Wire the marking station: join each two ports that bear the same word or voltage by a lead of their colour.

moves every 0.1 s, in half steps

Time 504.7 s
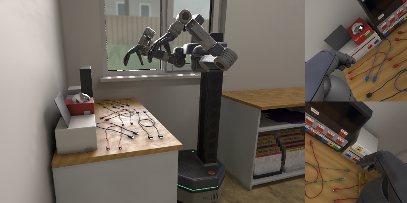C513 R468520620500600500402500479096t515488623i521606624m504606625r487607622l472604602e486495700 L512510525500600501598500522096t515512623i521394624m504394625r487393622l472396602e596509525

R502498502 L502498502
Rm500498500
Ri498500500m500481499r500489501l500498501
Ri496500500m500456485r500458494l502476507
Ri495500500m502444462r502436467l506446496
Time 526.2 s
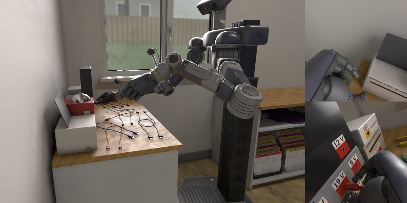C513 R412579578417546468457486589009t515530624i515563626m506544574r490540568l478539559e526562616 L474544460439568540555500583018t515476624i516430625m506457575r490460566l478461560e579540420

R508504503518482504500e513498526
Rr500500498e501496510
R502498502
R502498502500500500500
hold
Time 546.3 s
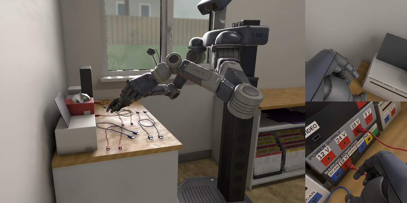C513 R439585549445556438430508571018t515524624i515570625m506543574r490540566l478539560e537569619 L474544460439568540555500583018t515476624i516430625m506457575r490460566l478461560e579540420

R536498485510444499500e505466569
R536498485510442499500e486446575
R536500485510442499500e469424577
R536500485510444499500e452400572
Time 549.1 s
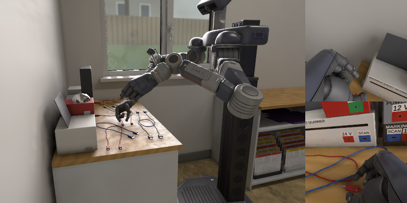C513 R458596536515568428402500479012t515528624i515566625m506543574r490540566l478539560e509518633 L474544460439568540555500583018t515476624i516430625m506457575r490460566l478461560e579540420

R499526496i500496500
R500516498t500503500i500496500
R502506500t500503500i500496500
Rt499504500i500496500
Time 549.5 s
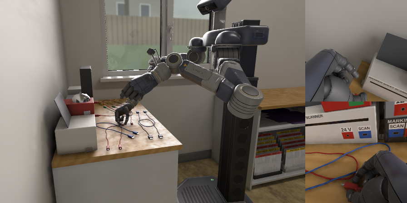C513 R458599535515568428402500479006t516532624i516562625m506543574r490540566l478539560e509521631 L474544460439568540555500583018t515476624i516430625m506457575r490460566l478461560e579540420

Rt499504500i500496500
Rt499504500i501496500
Rt499501500i500499500
Rt499509497i501492497m500500499r500500498l501500499
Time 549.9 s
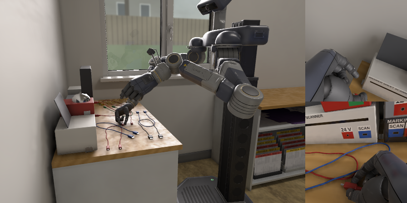C513 R458599535515568428402500479003t517534625i516559626m506543574r490540566l478539560e509521631 L474544460439568540555500583018t515476624i516430625m506457575r490460566l478461560e579540420

Rt500517493i502484493m500500497r500500497l501500497
Rt501523491i504479491
Rm500500497r500500497
Rt500518493i502483493m500500497r500500497l500500498
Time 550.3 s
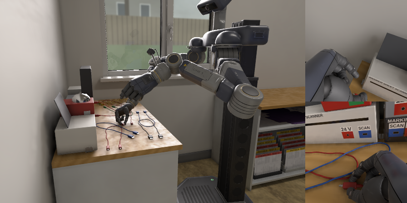C513 R458600535515568428402500479000t517536624i523557625m506543571r490540563l479540557e509522631 L474544460439568540555500583018t515476624i516430625m506457575r490460566l478461560e579540420

Rt501520492i498481491m500500497l500500498
Rt501521492i498479491m500500497r500500497l501501498
Rm500500497r500500497l501501498
Rm500500497l500501498
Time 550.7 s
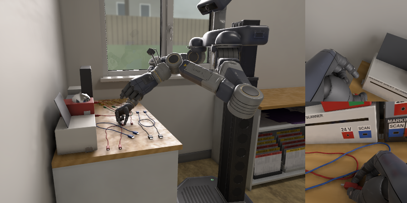C513 R458600535515568428402500479000t516536624i516558625m506543567r490540560l479540554e509522631 L474544460439568540555500583018t515476624i516430625m506457575r490460566l478461560e579540420

Rm500500497r500501497l500500498
R502494502
R501482504m500501498l500501498
R497466504500506500500t501518493i503482492m500501498r499501499
